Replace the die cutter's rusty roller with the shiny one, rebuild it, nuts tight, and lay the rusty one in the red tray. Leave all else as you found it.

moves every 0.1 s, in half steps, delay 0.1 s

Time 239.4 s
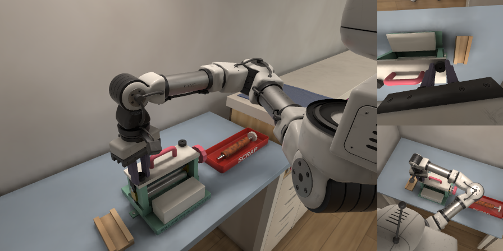C530 R470604362500600501429501429024e546554409

R500506500500620500500
R500506500498620499500
R499506502498620499500
R499506502500620500500
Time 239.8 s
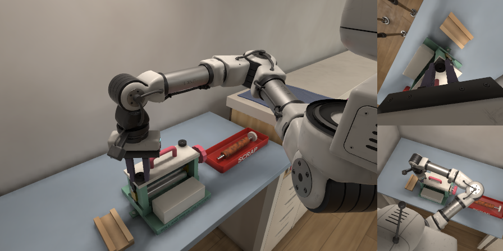C530 R469604361500600501400500508024e546548408

R500506503500620500500
R500506503498620499500
R500506503498620499500
R503506503498620499500
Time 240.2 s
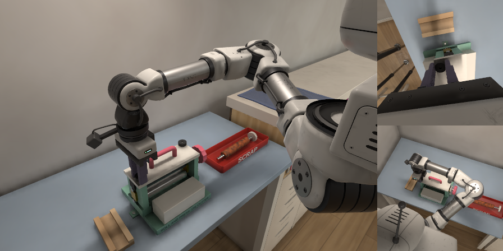C530 R469604362500600501442500582024e547542407

R503506503498620499500e502478491
R503506503498620499500e503500500
R503506503498620499500
R504506501498620499500e503506503
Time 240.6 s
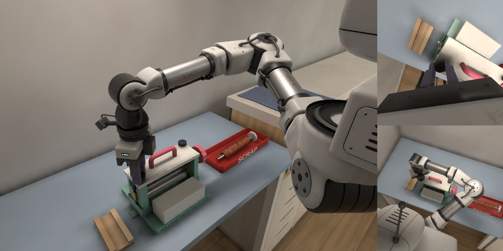C530 R469604362500600501525499597024e548537405

R504506501498620499500e503508503
R504506501498620499500e503498500
R504506501498620499500e503506503
R506506499498620499500e504502501
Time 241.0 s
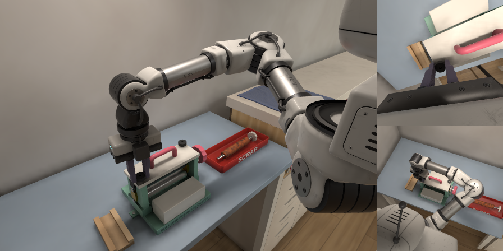C530 R469604362500600501590500543024e548536405

R506506499498620499500e504494498
R504506498498620499500e502504501
R504506498498612499510
R503506500498570499500
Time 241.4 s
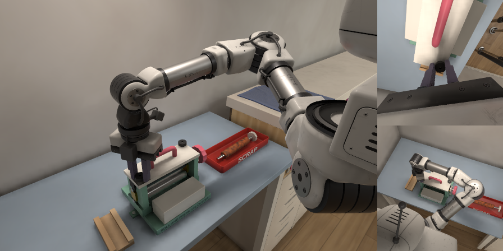C530 R470604362500600501591500459024e548536405

R503506500498528499500
hold
hold
hold
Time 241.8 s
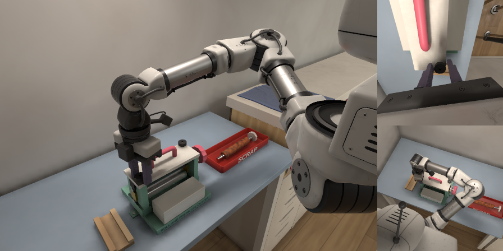C530 R470605362500600500580500441034e549535404

hold
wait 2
R498498499500452500500e497522507
R498498499500402500500
R498500499500382500500
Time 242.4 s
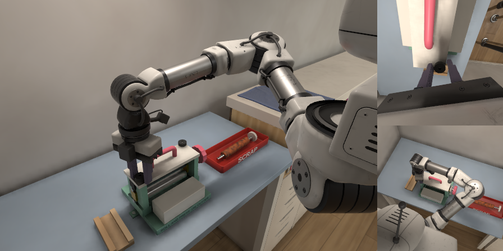C530 R470604362501600500592499461034e549536405

R498500499502382501500
R500498497502382501500
R500498500500382500500e495538509
R500500500500380500500
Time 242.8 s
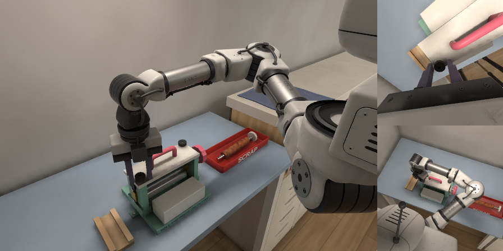C530 R470604362501600501589499545034e547543407

R500500500500380500500
R500500500500382500500
R498500499499382502500
R500500500499382502500
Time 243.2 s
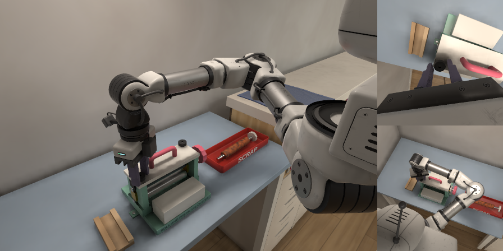C530 R470604362501600500523499597034e546550408

R500500500500382500500e496530505
R500500500500380500500
R500500500500380500500
R500500500502382501500
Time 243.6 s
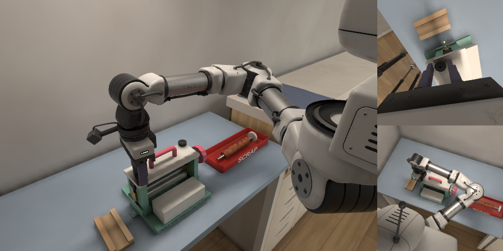C530 R470604362501600500440500580034e545556409

R500500500502382501500
R500502500500382500500e500500500
R500500500500382500500e503490500
R500500500500382500500
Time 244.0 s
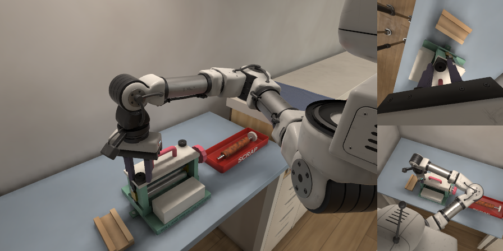C530 R470604362500600501400500506034e545559409

R500500500500380500500
R500500500500380500500
R500500500500382500500e503488500
R500500500500382500500
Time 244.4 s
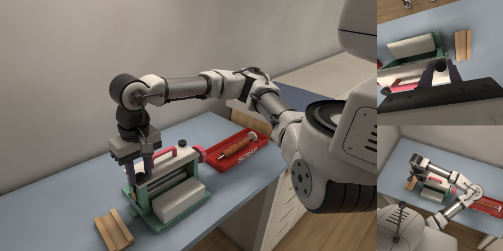C530 R470604362500600500432501427034e545561409

R500500500500390500466
R500500500500428500500
R500500500
hold
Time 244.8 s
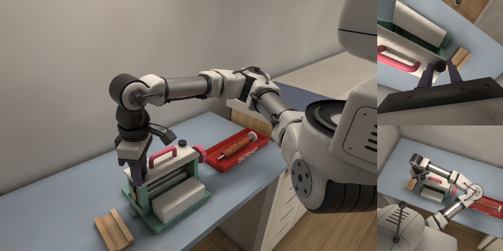C530 R470604362500600500489501401034e545560409

hold
hold
R498500499500508500500
R498500499500548500500
